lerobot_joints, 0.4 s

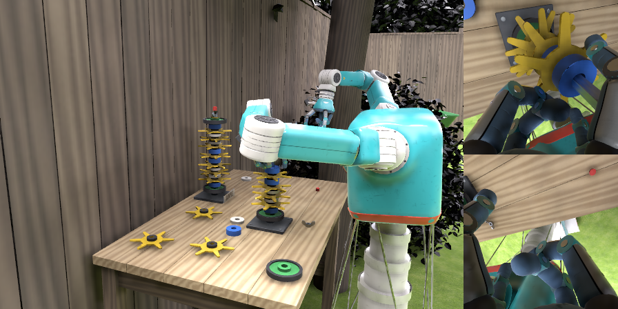R joints 126 102 -91 138 -55 79 39, 301 -273 287, 9 21 -97, -92 -35 -16, 32, tips 0 -63 123, -12 0 103, 0 -18 79, -61 0 123. L joints 87 64 -63 120 -72 77 23, 393 134 207, -4 -33 -94, 62 -75 24, 32, tips 0 63 123, -12 0 104, 0 17 78, -60 0 124. Torso joints 305. Base. Camera 24 1330 543, 37 -90 -22, -92 -39 1
{"right_j1.pos": 126.0, "right_j2.pos": 101.7, "right_j3.pos": -90.9, "right_j4.pos": 138.4, "right_j5.pos": -54.9, "right_j6.pos": 78.8, "right_j7.pos": 38.9, "right_grip.pos": 25, "right_thumb_x.pos": 0.0, "right_thumb_y.pos": -63.2, "right_thumb_z.pos": 123.0, "right_index_x.pos": -11.6, "right_index_y.pos": 0.0, "right_index_z.pos": 103.0, "right_middle_x.pos": 0.0, "right_middle_y.pos": -17.6, "right_middle_z.pos": 78.7, "right_ring_x.pos": -61.5, "right_ring_y.pos": 0.0, "right_ring_z.pos": 123.4, "left_j1.pos": 87.2, "left_j2.pos": 63.8, "left_j3.pos": -62.6, "left_j4.pos": 119.6, "left_j5.pos": -72.2, "left_j6.pos": 76.5, "left_j7.pos": 22.8, "left_grip.pos": 26, "left_thumb_x.pos": 0.0, "left_thumb_y.pos": 63.1, "left_thumb_z.pos": 123.5, "left_index_x.pos": -11.5, "left_index_y.pos": 0.0, "left_index_z.pos": 103.6, "left_middle_x.pos": 0.0, "left_middle_y.pos": 17.5, "left_middle_z.pos": 78.4, "left_ring_x.pos": -60.5, "left_ring_y.pos": 0.0, "left_ring_z.pos": 123.5, "t1.pos": 304.6, "forward.pos": 0.0, "left.pos": 0.0, "turn_left.pos": 0.0}

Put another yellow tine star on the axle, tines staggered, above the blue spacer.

{"right_j1.pos": 126.0, "right_j2.pos": 101.8, "right_j3.pos": -90.9, "right_j4.pos": 138.3, "right_j5.pos": -54.8, "right_j6.pos": 78.9, "right_j7.pos": 38.8, "right_grip.pos": 26, "right_thumb_x.pos": 0.0, "right_thumb_y.pos": -63.2, "right_thumb_z.pos": 123.0, "right_index_x.pos": -12.2, "right_index_y.pos": 0.0, "right_index_z.pos": 102.3, "right_middle_x.pos": 0.0, "right_middle_y.pos": -17.4, "right_middle_z.pos": 79.4, "right_ring_x.pos": -61.3, "right_ring_y.pos": 0.0, "right_ring_z.pos": 123.5, "left_j1.pos": 85.7, "left_j2.pos": 74.1, "left_j3.pos": -59.8, "left_j4.pos": 114.7, "left_j5.pos": -67.1, "left_j6.pos": 81.1, "left_j7.pos": 14.6, "left_grip.pos": 26, "left_thumb_x.pos": 0.0, "left_thumb_y.pos": 63.6, "left_thumb_z.pos": 123.3, "left_index_x.pos": -11.0, "left_index_y.pos": 0.0, "left_index_z.pos": 103.4, "left_middle_x.pos": 0.0, "left_middle_y.pos": 16.9, "left_middle_z.pos": 79.1, "left_ring_x.pos": -60.6, "left_ring_y.pos": 0.0, "left_ring_z.pos": 123.5, "t1.pos": 304.2, "forward.pos": 0.1, "left.pos": 0.0, "turn_left.pos": 0.0}
